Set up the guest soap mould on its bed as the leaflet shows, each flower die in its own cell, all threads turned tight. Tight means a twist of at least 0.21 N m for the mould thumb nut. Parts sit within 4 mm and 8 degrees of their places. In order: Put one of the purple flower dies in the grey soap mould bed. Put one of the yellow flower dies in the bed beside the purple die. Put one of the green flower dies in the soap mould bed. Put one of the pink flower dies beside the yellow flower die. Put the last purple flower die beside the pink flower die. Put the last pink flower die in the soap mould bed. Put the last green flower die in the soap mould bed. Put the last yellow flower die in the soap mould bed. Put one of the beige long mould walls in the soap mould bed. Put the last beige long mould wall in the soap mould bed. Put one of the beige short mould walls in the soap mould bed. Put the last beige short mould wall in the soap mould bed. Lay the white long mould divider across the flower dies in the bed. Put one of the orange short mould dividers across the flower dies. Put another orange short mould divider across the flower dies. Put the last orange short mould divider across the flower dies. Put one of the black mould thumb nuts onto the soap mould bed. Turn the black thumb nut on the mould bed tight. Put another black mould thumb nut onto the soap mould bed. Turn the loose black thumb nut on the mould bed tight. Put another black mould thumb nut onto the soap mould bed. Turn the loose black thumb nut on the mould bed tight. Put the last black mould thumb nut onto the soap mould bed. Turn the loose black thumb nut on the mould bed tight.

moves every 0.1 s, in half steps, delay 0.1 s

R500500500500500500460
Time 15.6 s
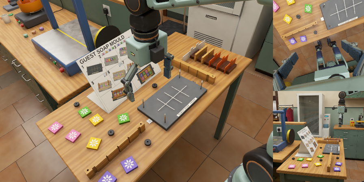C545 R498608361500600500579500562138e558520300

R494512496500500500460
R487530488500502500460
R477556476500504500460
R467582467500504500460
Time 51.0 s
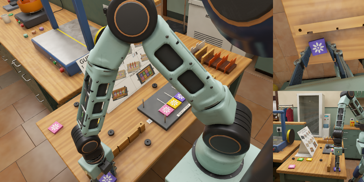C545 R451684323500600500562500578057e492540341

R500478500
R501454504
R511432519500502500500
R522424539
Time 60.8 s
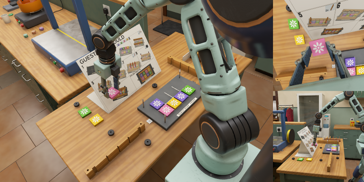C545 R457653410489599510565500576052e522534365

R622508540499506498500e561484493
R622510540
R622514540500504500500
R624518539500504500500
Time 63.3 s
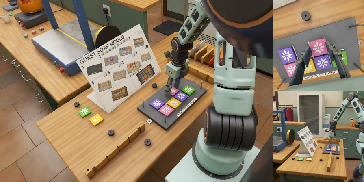C545 R526679430491599510572500569052e553539377

hold
hold
R500496500
R497478497
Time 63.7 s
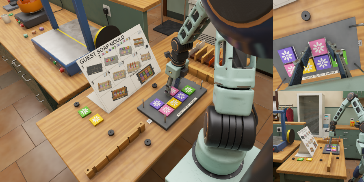C545 R526679430491599510572500569058e553539377

R489458493
R468438482e493468456
R444430467499502498516e479464446
R419442452497502497500
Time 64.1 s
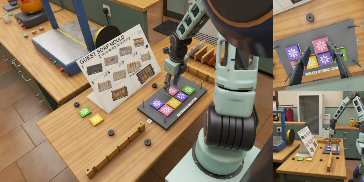C545 R524672429491599510572500569058e552534370

R399460442497502497500
R393478438497502497500
R391488437495502498500
R389494437496502499500
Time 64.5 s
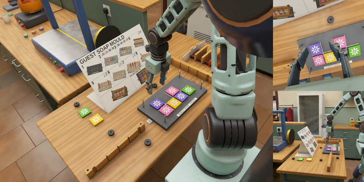C545 R505661419493599509573499568074e542529361

R387498438497502499500
R387502438497504499500
R386502441496504499500
R385504445496502499500e442524516
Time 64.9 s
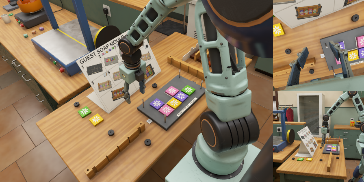C545 R477660404495600507575499566074e529530360

R385504450497502499500e438528518
R383506457497502499500
R379508462497502499500
R378512478496502499500
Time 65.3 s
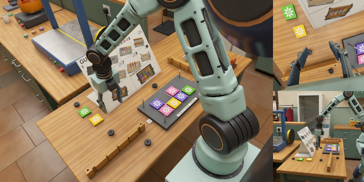C545 R450661393497600505576499565074e515536364

R377516495496502499500
R387522527497504499500
R401528556
R425534575498502501500
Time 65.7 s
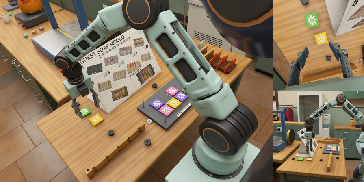C545 R424664393500600502577499563074e496551369

R450540579498502501500
R472542559
R486536533
R496520514
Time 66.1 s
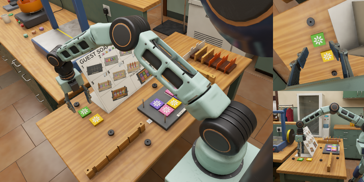C545 R412671407501600500578500562074e485569376

hold
hold
hold
R501518502
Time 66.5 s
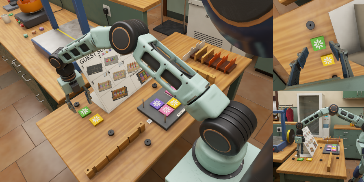C545 R411675409500600500578500562074e485571377

R501536502
R500540500e493524511
R500532500
R500520500500500500500
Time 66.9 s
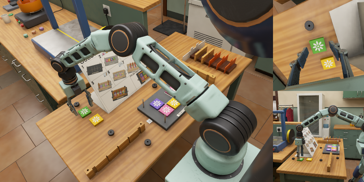C545 R411681409500600500578500562074e484574378

R499510498500500500473
R499506498
hold
hold
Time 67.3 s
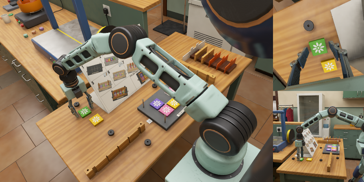C545 R411683409500600500578500562072e483576378

hold
hold
hold
hold
R500478500
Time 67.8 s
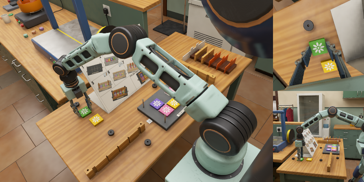C545 R411684409500600500578500562052e483576378

R501452497500502500500
R510424486500514500500
R524410470499528498500
R556428455499536498500
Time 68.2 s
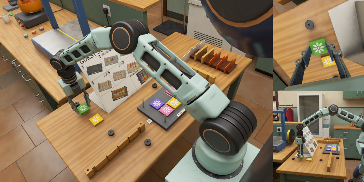C545 R412674408499600501581500559052e486569376

R590452447499542498500
R615468466499544498500
R622478491497542499500
R625486513497544499500e576442486
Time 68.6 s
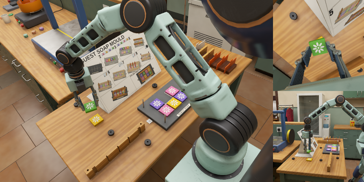C545 R426663399499600501594500535052e499548368

R626488526497544499500
R626490534499544498500
R623492537499544498500
R623494541499544498500
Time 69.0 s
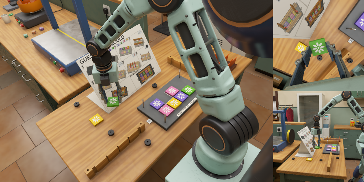C545 R457659402499600501600501498052e515536363

R620494545499542498500
R619496549499542498500
R620498551499544498500
R616508552499544498500
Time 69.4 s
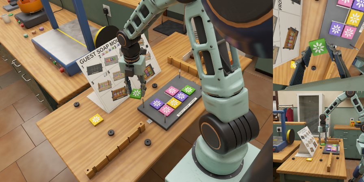C545 R485658411499600500594501465052e526531360

R608524549501542497500
R591552540501540497500
R561570527501534497500e507526550
R531564515501522497500e499526545
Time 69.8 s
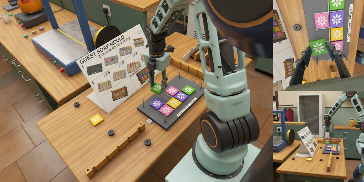C545 R508664421500600500578500437052e532532365

R510546505500512500500e493520528
R502524499
hold
hold
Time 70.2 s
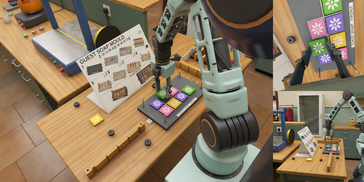C545 R513675423500600500569500428052e531537372

hold
R498512501
R496522501
R496522501
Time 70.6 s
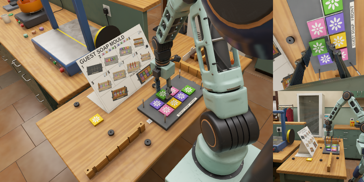C545 R513676423500600500570500428052e531537373

R499516498
hold
R500502500
hold
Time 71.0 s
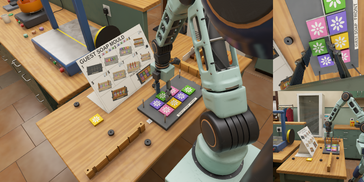C545 R512679423500600500570500428052e530539375

hold
R500500500500500500510
R500500500500500500506
hold
hold
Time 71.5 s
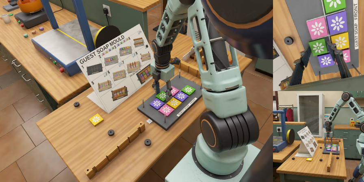C545 R512679423500600500570500428058e530539375

R499498503494500494500
R498494505483500483500
R498494501483500481500
R507498491492500488500
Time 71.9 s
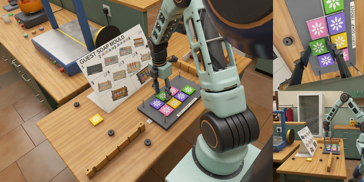C545 R512678423508599492569489429058e527541377

R514500486
R513500489500500500500
R508500493
hold
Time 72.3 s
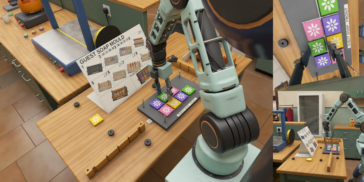C545 R514678421511599490569485429058e526542377

hold
hold
R499494503
R494488502
R488478496
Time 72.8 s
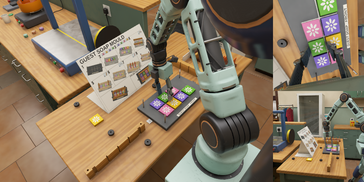C545 R514678421511599490569485429058e526541376

R476470487
R451476471501500502500
R425486456503502501516
R407492448503502503500
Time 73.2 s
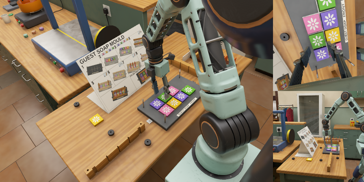C545 R508673418510599490569486429058e525538372

R397494443504502505500
R397496443504502505500
R395498444504502505500e463502479
R392498447504502505500e462506482
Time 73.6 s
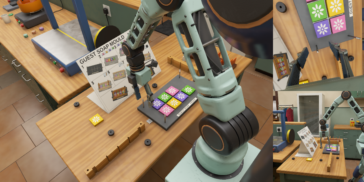C545 R486671406507599493568490427074e516537365

R392498451504502505500e457510481
R389498456504502505500
R387498462504502505500
R384498473504502505500
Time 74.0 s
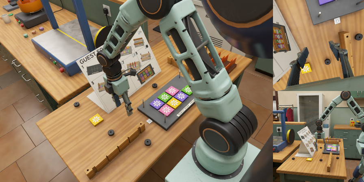C545 R462671396504600496567494426074e506539361

R385500486504502505500
R397504502504502505500
R412510514504502505500
R444520516
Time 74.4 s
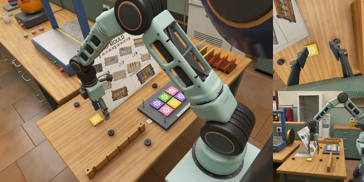C545 R437671393502600499566498425074e494546359

R472526510501500504500
R491518503
hold
hold
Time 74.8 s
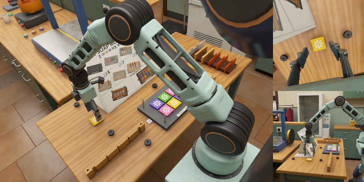C545 R429675396500600500566500425074e488552361

hold
R500500500
hold
R500510500
R500526500
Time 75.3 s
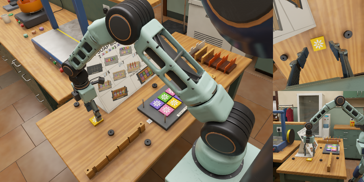C545 R429675395500600501566500425074e488552361

R500536500
R498538501
R500528500
R500514500
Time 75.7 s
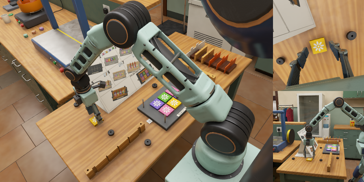C545 R429681396500600500566500425074e486555362

R500506500500502500473
R500504500
hold
hold
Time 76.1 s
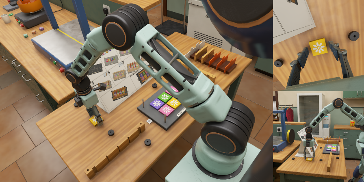C545 R428684396500600500565500424067e485557362

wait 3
R500500500
hold
hold
R500480500
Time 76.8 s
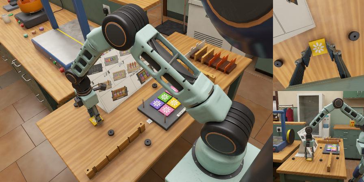C545 R428684396500600500565500424052e485557362

R500454500e521476499
R500424500e532464493
R506406504e537454485
R534408518
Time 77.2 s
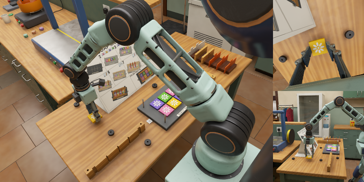C545 R428677395500600501565501424052e489552361

R566426532500498500500
R593456546
R607484551497498499500
R608502553
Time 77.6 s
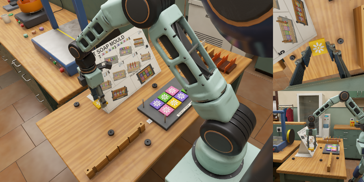C545 R442659402499600501566502425052e501540359

R610506554499498498500
R612506554
R610506554
R608506553500498500500
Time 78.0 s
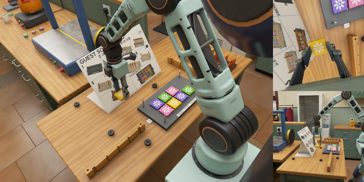C545 R463659411499600500567501426052e513536362

R612506554
R612506554501498497500
R610506552501498497500
R608506553e547504526
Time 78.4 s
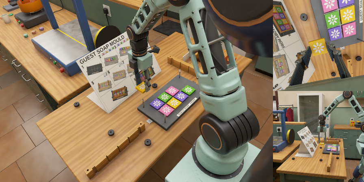C545 R492661424499600500568501427052e523534366

R610508552500498500500
R612514554
R605522552
R593534546
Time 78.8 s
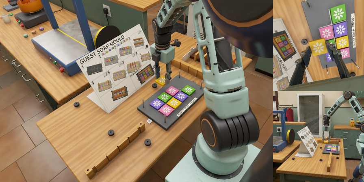C545 R516663435499600500569501428052e534536372

R572544536501498497500
R543546521
R520540510
R507522502
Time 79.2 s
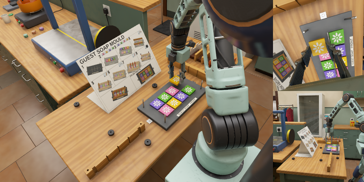C545 R532672443500600500570500428052e540542380

R500504500500500500500
hold
R500500500
hold
